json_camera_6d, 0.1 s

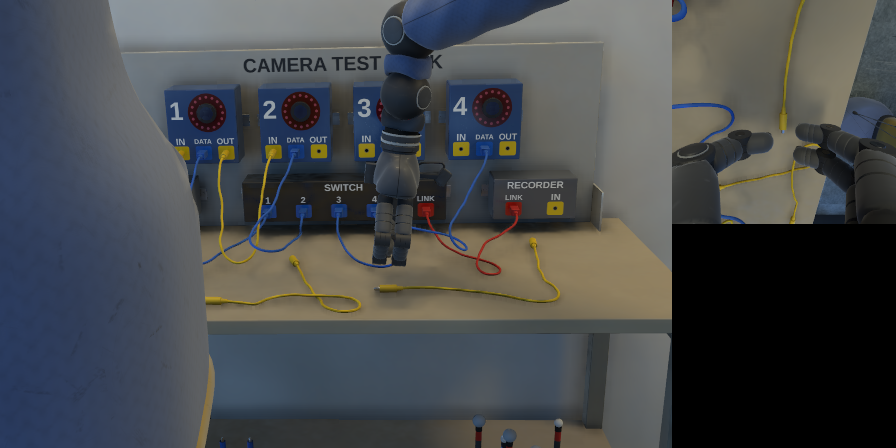R 82 56 1261, -9 96 27, -3 26 -96, 24, tips 0 -24 159, 15 22 160, -15 22 160. Camera 1294, -3 -95 -30
{"arm": {"position": [0.082, 0.056, 1.261], "rotation": [0.996, 0.094, -0.002, -0.027, 0.264, -0.964], "gripper": 0.024, "thumb": [0.000, -0.024, 0.159], "index": [0.015, 0.022, 0.160], "middle": [-0.015, 0.022, 0.160]}}

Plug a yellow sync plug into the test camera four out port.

{"arm": {"position": [0.083, 0.065, 1.263], "rotation": [0.996, 0.094, -0.004, -0.029, 0.266, -0.963], "gripper": 0.024, "thumb": [0.000, -0.024, 0.159], "index": [0.015, 0.023, 0.160], "middle": [-0.015, 0.022, 0.161]}}
